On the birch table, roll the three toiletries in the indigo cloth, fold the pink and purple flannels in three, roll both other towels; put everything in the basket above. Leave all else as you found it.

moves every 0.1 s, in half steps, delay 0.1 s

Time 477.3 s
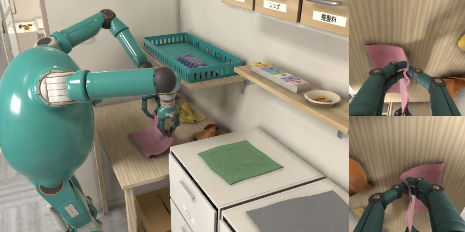C526 R493695608501599516408507462000t500494644i512506645m488508646e490605531 L475695653514598484593493537000t500507644i512493645m488492645e422585692

R533532514503500493500 L533532515503498493500
R533530514503500493500 L533530515503500493500
R534526512504500491500 L533526514502500492500
R533522514505500489500 L533524514503500488500
R533518514503500488500 L533520514506500487500
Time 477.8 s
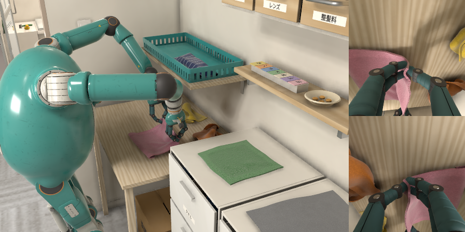C526 R503703612509598519409516462000t500494644i512506645m488508646e490611534 L484703657522597487592485537000t500507644i512493645m488492645e426593690

R532516513504500486500e498506514 L532516513506500487500
R530514512506502487500e498504513 L530514512506500487500e505518498
R530512512505502489500 L529512514505500489500e498526508
R526514510504500491500 L527514513502500490500e498530510
R524508509504500491500i500491496 L523508511502500490500e499520506
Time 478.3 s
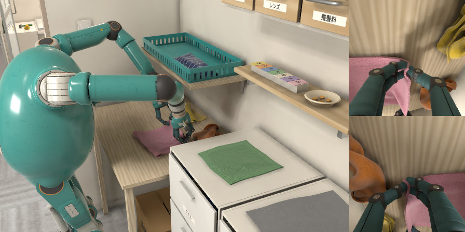C526 R512706616519595523411527464000t500494644i512506645m488508646e490614537 L493707661532594491589473536000t500508644i512493645m488492645e427599689

R516506508504500491500 L516508508503498493500e501514503
R507506503 L510504502503500495500e502506501
hold
hold
R500498500
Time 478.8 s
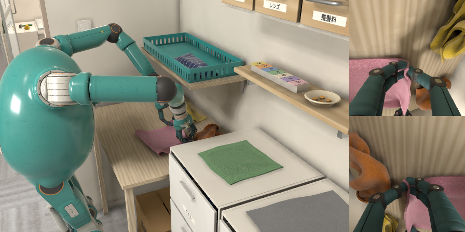C526 R514707617523594525412531464000t500494644i512506645m488508646e490615538 L495708662536593492588469535000t500508644i512493645m488492645e427600690

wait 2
R508500502500500496500 L507502503502498496500
R515502505502500492500 L513502506503498493500
R519504507502500492500 L519502507502500490500
R523504508502500492500 L523502508502500492500
R524504509504500491500 L524504509503500493500
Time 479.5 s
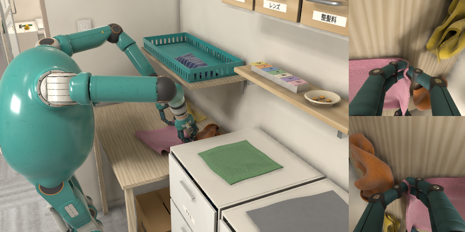C526 R518708618528593526414536464000t500494644i512506645m488508646e489616539 L499708663541591494586464535000t500508644i512493645m488492645e428601689

R523504508504500491500 L524502509504500491500
R517504506503500493500 L519502507504500491500
R513502506503500493500 L514502507504500491500
hold
R502500501
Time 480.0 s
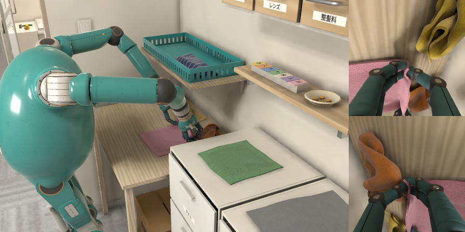C526 R522709620534589529417543466000t500494644i512506645m488508646e489618540 L504709665547588497583456534000t500508644i512493645m488492645e429604689

R502500501501500498500
L500500500
hold
hold
hold
R496494498 L496494498
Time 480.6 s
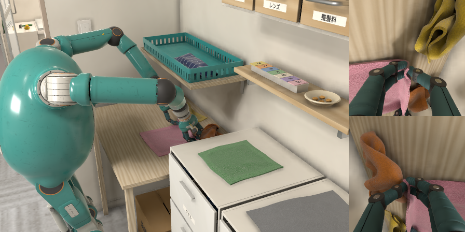C526 R523709620535589529417544466000t500494644i512506645m488508646e489618540 L504709665547588497583456534000t500508644i512493645m488492645e429604689

R493488497 L493488497
R487480494 L489482495498498499500
R481478493 L484478492e489480508
R479478492 L480476491e489476510
R477480489 L477478492e487482514
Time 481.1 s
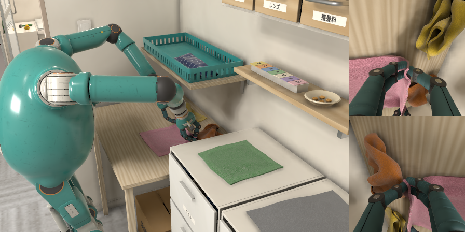C526 R519703618535589529417544466000t500494644i512506645m488508646e490614537 L500703664548588497583456535000t500508644i512493645m488492645e426599691

R470486488 L470488488500500500500e484492519
R466486488501500498500 L467486486501500498500e480494519
R461492484 L461492484501502498500e479498521
R458496482501500498500 L459496483501500498500e481504522
R458506482 L457506484501500498500e483514521
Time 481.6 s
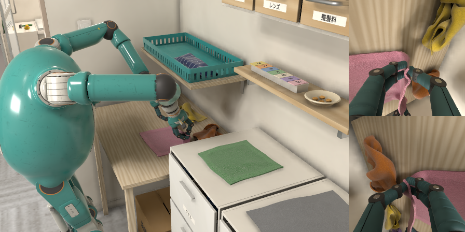C526 R509701614536588530418545466000t500494644i512506645m488508646e490612532 L490701660549587498582455534000t500508644i512493645m488492645e421599697

R461510484501500498500 L461508484e482516518
R463514485 L463516485501500498500e486522516
R465520486501500498500 L466520484501500498500e490526513
R468524487 L468522487501500498500e493526510
R476520491501500498500 L476520491
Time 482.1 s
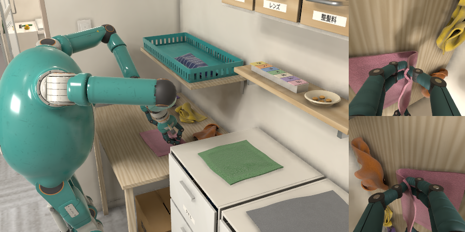C526 R499705610538587531418547466000t500494644i512506645m488508645e490616529 L480705655551586498581453534000t500508644i512493645m488492645e417605701

R479522492 L479522492501500498500
R481520493 L482520491
R484516492501500498500 L484516492501500498500
R487512494m500489496 L487512494t500488494
R489506495t500507496i500495497m500492497 L490504498t500492497i500505498m500507498
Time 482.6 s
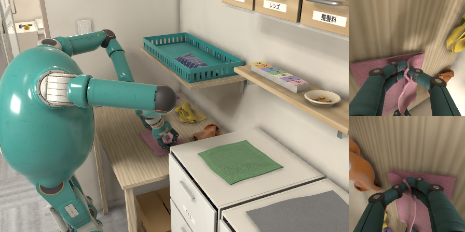C526 R495709608539587531419548467000t500494644i512506645m488508645e489620528 L476710654552586499581452534000t500508644i512493645m488492645e416610702

R491500496t500498500i500502500m500500499 L493500497t500501500i500498500m500499500
R495496497t500491502i500508501m500505501 L495496497t500507501i500494501m500494501
R495494497m500506501 L495494497t500508501i500493501m500493501
R495492497t500488502i500511501m500510501 L495492497t500511501i500491501m500491501
R495492497t500494501i500505501m500505501 L493494497t500506501i500495501m500495501
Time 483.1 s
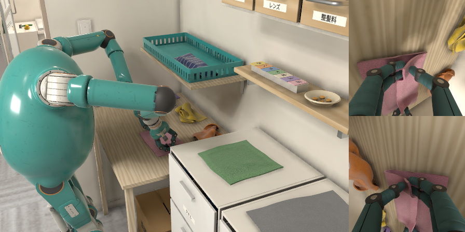C526 R492709607539587531419548467011t500485645i512513646m488513646e489620527 L474709653552585499581451534012t500515645i512486646m488486646e415610703

R491492496499500502500t500493500i500507500m500507500 L491492496499500502500t500506500i500494500m500494500
R486490496498500504500t500497500i500503500m500504500 L488490497498500504500i500495500e500484500
R486490496498500504500t500494500i500506500m500506500 L486490496498500504500t500505500i500494500m500494500e501482498
R486490496496500505500t500497500i500504500m500504500 L484490492497500505500
R486490498491502509500t500495500i500505500m500505500 L487490490500498513500t500504500i500496500m500495500
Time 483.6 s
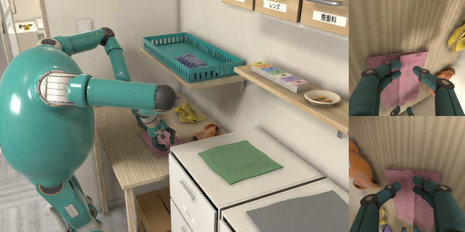C526 R489706606536589529418545466027t500477646i512521647m488521647e489617527 L470706651549587498582454534027t500523645i512478647m488479647e415607703

R483490503487502514500 L491490487505496522500t500504500i500496500m500496500
R487492505486502516500t500496500i500504500m500504500 L495492487506494525500
R491494505487504514500 L499494488505494522500m500498500
R494496504491502509500 L499496493504496515500t500501500
L499498497i500499500
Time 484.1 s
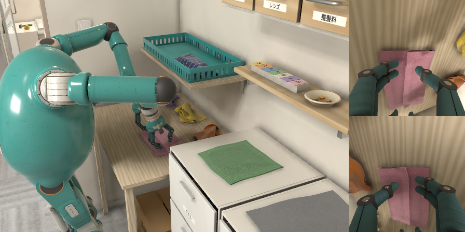C526 R486704607526595519412532464035t500473646i512526647m488526647e490613532 L469705648533594503588468536035t500526645i512475647m488475647e422600696

hold
hold
R505508504495502506500 L505508498501500507500
R508518511488502512500 L511516496501498516500e525494470
R508522515487502514500 L513520495501498521500
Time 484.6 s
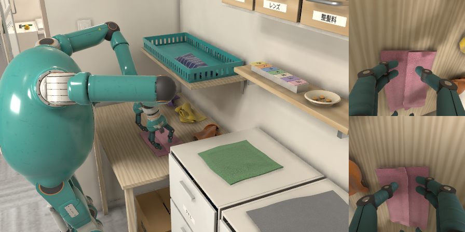C526 R486706608522597514411525463036t500473646i512526647m488526647e490613536 L469706648526596504589474537036t500527645i512474647m488474647e425599692

R508524515489502515500 L511522496500500520500
R505522509494502508500 L505520498499500511500
R501518503 L501516498
R498512499 L500512500
R498508499 L500508500
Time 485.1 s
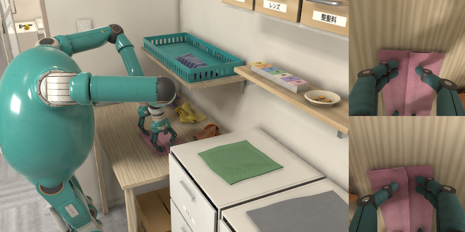C526 R487712609516598508409518463036t500473646i512526647m488526647e489617540 L471711648517598505591482537036t500527645i512474647m488474647e429601688

R495504497 L496504498
R487504494 L491502496
R477504489 L483502494m500499500
R470502488 L477500492
R468502487m500502501 L476500491e501494498
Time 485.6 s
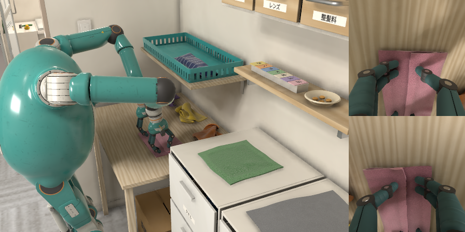C526 R483712608516598509409518463034t500473646i512524646m488524646e489617539 L467712646517598505591482537035t500527645i512475646m488475646e428602688

R469502485i500503501 L477500492m500498500
R475502488m500503501 L482500491
R482500491i500504501 L487500494i500498500m500498500
R491494496m500504501e500490504 L495494497i500498501m500498501
R500488500i500504501 L500488500m500498501
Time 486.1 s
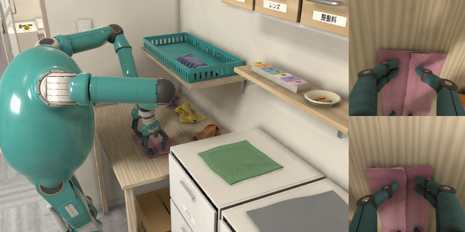C526 R477711605515598508409517463036t500473646i512526647m488525647e489616539 L463711644517598504591482537036t500527645i512474646m488474646e428601688

R504482502i500503501 L504482502
R505480503499500502500i500499500m500499500 L505480503501500503500m500501500
R519482507497500507500 L517484506498500508500i500501499
R535486514495500511500 L530488512495500511500
R550490521494500513500 L542490518494500513500
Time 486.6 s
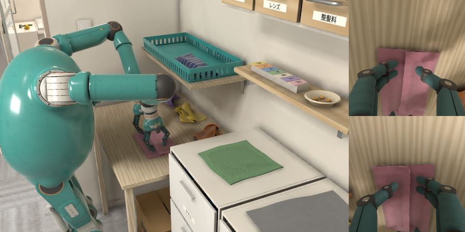C526 R481707607511599506408513463037t500473646i512527647m488526647e489613539 L467707646513599503592487538036t500527645i512474646m488474647e428597688

R557492525495500515500 L550492521493500514500
R550494521495500515500 L545494517493500514500
R538496514494500513500 L532496513494500513500
R521498508 L517498506
R505500503499500502500 L505500503
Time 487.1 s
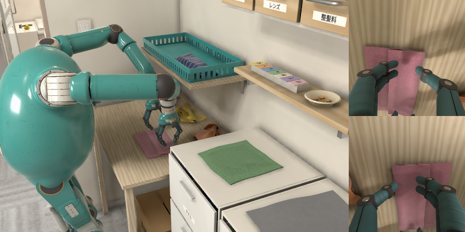C526 R492705612499600501407500462036t500473646i512526647m488526647e489614543 L476705650501600498592500538036t500527645i512474646m488474647e429602688

hold
hold
R509506504499500502500 L512506503500500504500
R516512508499500506500 L523512507498500510500
R519518511498500508500 L528520507497500512500
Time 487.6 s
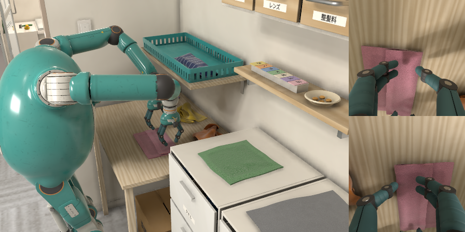C526 R494707612497600501407497462036t500473646i512526647m488526647e488616544 L479707651498600497592503538036t500527645i512474646m488474647e430605687

R519520511497500507500 L528520507497502507500
R514520507497500507500 L516520503497502505500
R507518503 L506520501497500505500
R502516501498500504500 L504516500
R502514501498500504500t500501500i500499500m500499500 L502512501498500504500t500498500i500502500m500503499
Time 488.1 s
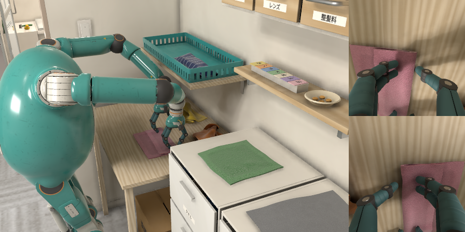C526 R497711614491600498408492462036t500473646i512526647m488526647e487621548 L483711651492600495592510537036t500527645i512474646m488474647e432612683

Rt500505499i500496499m500496499 L500508500t500496499m500504499
R500504500499498502500t500504500i500496500m500496500 Lt500497500m500504500
R500502500t500504499i500496499m500496499 L500502500499500502500t500499500i500501500m500501500
R502502501499500502500t500508498i500493499m500493499 L502502501t500493498i500506499m500505499
Rt500501500i500498500m500498500 Lt500487496i500510498m500510497
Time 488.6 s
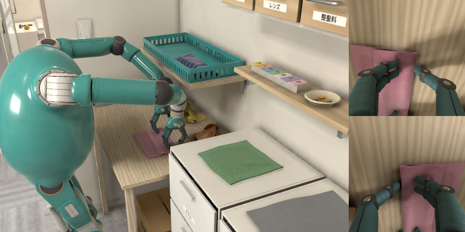C526 R497713614489599497408488462027t500478645i512523646m488522646e486623550 L483713651489599494592512537030t500523645i512476646m488476646e432614682

Rt500504499i500497499m500497499 L502502501501500503500t500485495i500512497m500512497
R500500500499500502500t500508498i500493498m500493498 Lt500488496i500511497m500511497
Rt500515494i500488496m500488496 Lt500492498i500509498m500509498
Rt500513495i500489497 L500500500499500502500t500493498i500508498m500508498
R502502501499500502500t500510497i500491498m500491498 Li500508498
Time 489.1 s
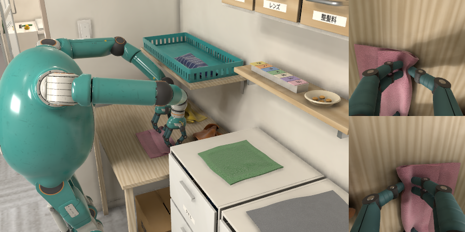C526 R497713614487599497408487462006t500490641i512513643m488513644e486624550 L483712651487599494592514537007t500510641i512485644m488487644e433615682

Ri500494499m500494499 Lt500493498i500508498m500507498
Rt500506499i500495500m500494499 Li500508498m500507498
Rt500507498i500494499m500493498 L501502503499500502500t500493498m500508498
R500502500499500502500t500508497m500492498 L501504503t500492497i500509497
Ri500493498m500491497 Lm500508498
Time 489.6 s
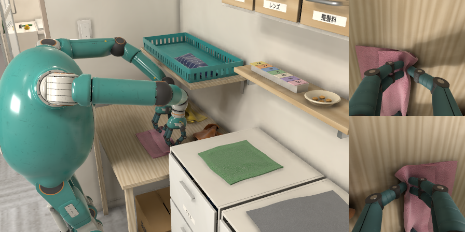C526 R497713614486599496409486462002t500492642i512511644m488512645e486624551 L483713652486599493592515537006t500510642i512486645m488488645e433615681

Rt500509496 L500504500499498502500t500491497m500509497
Li500510497
Ri500493498 L500504500500500500500
Lt500491496m500509497
Rm500491497 Li500510497
R501500498 L499502502501500498500
R497492496503500495500 L496494500502500492500t500490496
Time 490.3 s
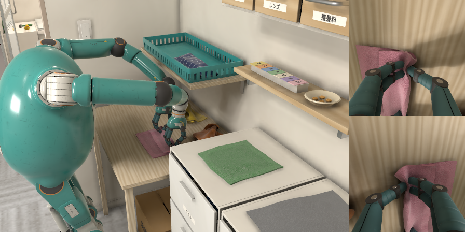C526 R497713614486599496409485462002t500492642i512510644m488511645e486624551 L483713651486599493591516537004t500509643i512487645m488488645e433615681

R494480495508502488500i500493498e513468473 L488484497505500485500i500510496m500510497
R490468493510502483500t500510496m500491497 L482470496506500483500i500510496
R485460490510500485500i500493498 L478460494504500482500i500511496e483438521
R480458491509500491500 L475458492500500487500t500489495m500510496
R478460490509500495500t500511495i500492497m500490496 L473460492498500490500
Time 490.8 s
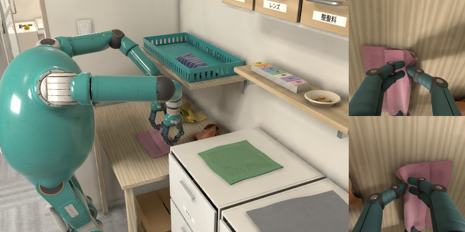C526 R494705613497600503408499462002t500491643i512509645m488511646e489614542 L479705650500600496593502537004t500510643i512488646m488489646e429602688

R477464489509500495500 L473466492497500492500
R475466488509500495500 L476466491495500491500
R473472487509500495500 L473472492495500491500
R475478488509500495500 L473478492498500490500t500488495
R478486490509500495500 L477484493498500490500
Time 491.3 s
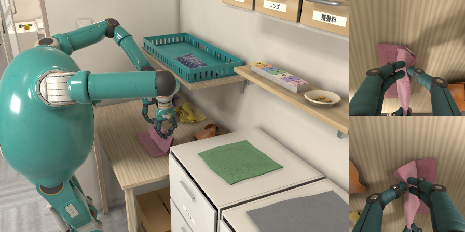C526 R487696610502599512408507462002t500491643i512509645m488511646e490608533 L472696647509599493593494537004t500510644i512488646m488489646e423592693

R483490490509500495500 L483490494498500490500m500510496
R488500492505500498500 L488498497497500492500i500511496
R495508497504498500500 L494506499
R498514499 L497514501498500499500t500488494
R497514496504500497500 L498516499499500497500m500511496
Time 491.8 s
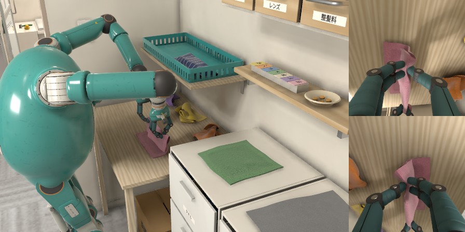C526 R484695608505598518408512462002t500491643i512509645m488511646e490608529 L468695646516598491592489537003t500509644i512489646m488489646e421591695

R492512494507500494500e500502491 L490514498499500493500
R485510490510500494500e501500485 L482510496499500488500e495498506
R477510489510500494500 L474510494500500487500
R473510487510498494500 L471510491497502488500t500487494
R475510488509498491500 L473510492499502488500
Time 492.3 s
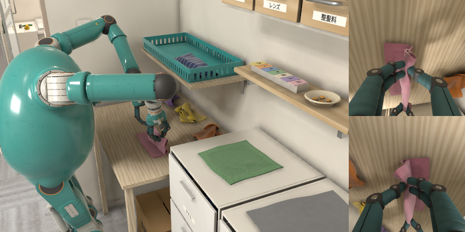C526 R480699607510596525409519463002t500491644i512508644m488511646e490609526 L464699644524596489591481537003t500510644i512489646m488490646e419593698

R477512489508498493500 L475512492501500489500
R477514489507500494500 L476514491500500491500
R478516490508500493500 L477514492498502490500e489526515
R480516491508498493500m500490496 L480514495498502490500
R482516491507498494500 L482516496500500491500
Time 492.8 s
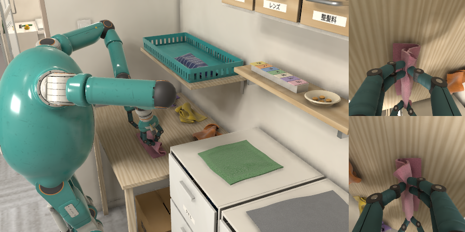C526 R474702604516593533411528464002t500491644i512508644m488511646e489616522 L458702642533593488589473536003t500509644i512489646m488490646e415600702

R485518490506498496500 L483518494500500491500i500511496
R486518491506500496500 L485518495499502493500
R486518493504500495500 L486518496501502494500
R489518495 L488518497
R495512497501500498500 L494512499501500498500
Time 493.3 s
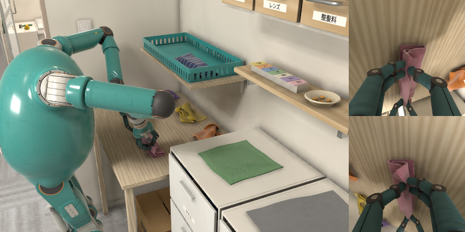C526 R469707602519590538413534464002t500491644i512508644m488511645e488622519 L454707640540591487588467535003t500510644i512489646m488490646e413609705

hold
hold
R501500498
R501502498 L499502502
R499506497501500498500 L497508501499498497500
R496510498 L496512500500498496500t500488495i500510496m500510496
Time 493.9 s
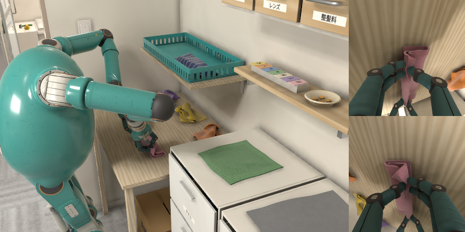C526 R469708602521590539413535465002t500491644i512508644m488511646e488624519 L453708640541590487587465535003t500510644i512489646m488490646e412611705

R493508497 L494508499t500490496i500508497m500508497
R495502496m500490496 L494502499t500491496i500507497m500507497
R495498496t500508497i500496499m500493498 L494498499t500494497i500505498m500505498
R495496497t500498500i500503501m500501500 L494498499499500502500t500501500i500499500m500499500e501492498
R495496497499500502500t500492502i500508502m500505501 L494496499t500507500i500495500m500494500
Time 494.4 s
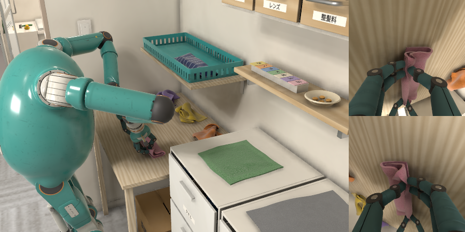C526 R467709601521590539413535465003t500490644i512509645m488511646e488625519 L451709640542590487587465536005t500511645i512488646m488490646e412612706

R493496497t500492501i500508502m500505500 L493496497499500502500t500507501
R489494495498500504500t500488501i500512502m500509500 L489494495498500504500t500511501i500492501m500491501
R486492496497500505500t500494500i500506501m500505500 L487490494497500505500t500505501i500496501m500495501
R486488496497500505500t500493500i500507500m500507500 L487488494497500507500t500507500i500493500m500493500
R488484497497500507500t500497500 L491486496498500508500t500503500i500496500m500496500
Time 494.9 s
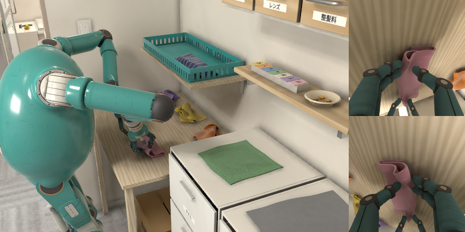C526 R464707600518591537412531464025t500478645i512520647m488520646e488623519 L448707638538591485588469537022t500520646i512482647m488481647e411610706

R500478500490500511500t500495500i500506500m500506500 L499478497500498513500t500507500i500492500m500493500
R509472504485502513500 L508472502501498521500t500503500i500496500m500496500e527436475
R516470508482502514500t500494500i500506500m500506500 L515472505502498523500t500507500i500493500m500493500
R520476509482502516500t500496500 L522476506502498523500t500503500i500497500m500497500
R524490514481502513500t500495500i500505500m500505500 L527490508505498522500t500505500i500495500m500495500
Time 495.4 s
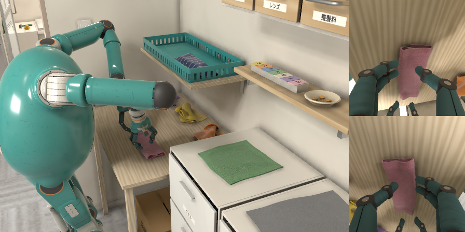C526 R467700601507597524409516462039t500471645i512527647m488527646e490612524 L450700639522597487591484538038t500528646i512473647m488473647e417595700

R530504516480502510500t500496500i500504500m500504500 L532504511508498521500
R537514515480502508500 L538514514508500521500t500504500i500496500m500496500e536488457
R541516517480500508500t500497500i500503500m500503500 L541516515508500520500t500503500i500497500m500497500e534500461
R533514515480500508500 L534514512508498520500t500503500i500497500m500497500e528512469
R523512511481500507500i500502500 L522512506507498519500e525518476
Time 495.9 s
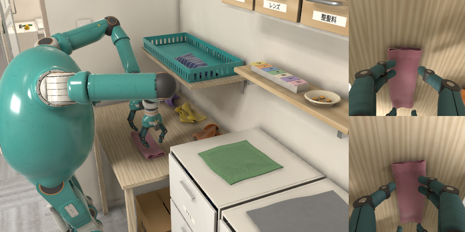C526 R475703604499600507408502461047t500467645i512531647m488532646e490610534 L460703643505600494592498538046t500532646i512469647m488469647e425592691

R512504508489500504500 L513504502504500511500i500498500m500498500
hold
hold
hold
R503510499498500504500 L502510501498500504500
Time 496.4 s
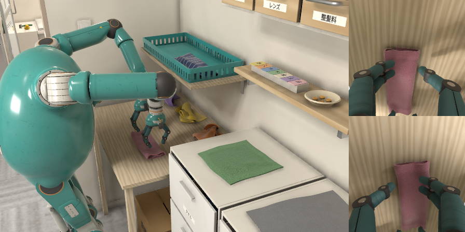C526 R477704606496600500408497462049t500466645i512533647m488532646e490611539 L462704643498600497592503538049t500534646i512467647m488467647e428595687

R504520500497502507500 L506518501497500507500
R505526503497502507500 L509524500496500509500
R504526502497500507500 L509524500496500509500
R503524499497500505500 L503524499
R502518501 L500520500499500502500
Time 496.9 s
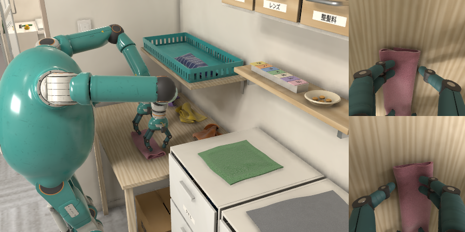C526 R478710606490599497408489463049t500466645i512533647m488532646e489617541 L463710643491599494592511538049t500534646i512467647m488467647e430602687

R500514500499500502500e497504507 L500514500499500502500
R500510500 L500510500499500502500t500499500i500501500m500501500
R500506500499500502500t500505500i500496500m500497500 L500506500499500502500t500495499i500504499m500504499
Rt500503500i500497500 Lt500497500i500504500m500504500
R500502500499500502500t500503500m500498500 L500502500501500503500t500497500i500502500m500503500
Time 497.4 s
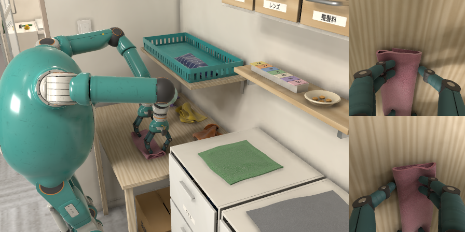C526 R478712606488599496408487463045t500469645i512531646m488531646e489618542 L463712643489599493592513538045t500531645i512469646m488469646e430605686

R500502500t500508498i500493499m500493499 Lt500492498i500507499m500507499
R500502500499500502500t500515496i500488498m500488498 L500502500499500502500t500485496i500512498m500512498
R498502499t500516495i500486497m500487497 L498500499t500484495i500514497m500514497
Rt500513496i500487497m500488497 Lt500487496i500512497m500512497
R499502497500500500500t500510498i500490498m500490498 L498502499499500502500t500490498i500510498m500510498
